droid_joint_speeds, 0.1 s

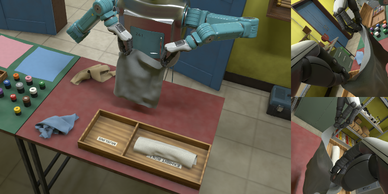R joints 92 14 -38 98 78 -99 6, 496 -9 1108, 3 8 -100, 39 92 9, 0, tips 16 42 123, 21 55 124, 4 57 124. L joints 142 65 -110 112 126 -44 -19, 506 182 1104, 18 -29 -94, -50 80 -34, 0, tips 12 -45 125, 22 -47 125, 4 -50 127. Torso joints 212. Base. Camera 1644 384 2025, -69 -17 -70, -29 95 6

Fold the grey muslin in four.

[0.00, 0.00, 0.00, 0.00, 0.00, 0.00, 0.00, 1.00, 0.000, 0.000, 0.000, 0.000, 0.000, 0.000, 0.000, 0.000, 0.000, 0.00, 0.00, 0.00, 0.00, 0.00, 0.00, 0.00, 1.00, 0.000, 0.000, 0.000, 0.000, 0.000, 0.000, 0.000, 0.000, 0.000, 0.000, 0.000, 0.000, 0.00]
